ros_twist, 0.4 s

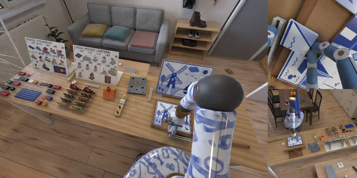R 363 184 27, -5 -6 -100, 86 50 -8, 41, tips 0 -72 147, 8 3 146, -6 2 146. Base. Head 45 54. Camera -8 203 789, 42 42 -81, 71 -71 0

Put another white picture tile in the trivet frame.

twist: {linear: {x: 0.007, y: 0.013, z: 0.037}, angular: {x: 0.29, y: -0.42, z: 0.00}}
gripper: {position: 0.040}
thumb: {thumb_x: 0.000, thumb_y: -0.003, thumb_z: 0.000}
index: {index_x: 0.000, index_y: 0.000, index_z: 0.000}
middle: {middle_x: 0.000, middle_y: 0.000, middle_z: 0.000}
cmd_vel: {linear: {x: 0.000, y: 0.000}, angular: {z: 0.000}}
head: {pan: 0.00, tilt: 0.00}
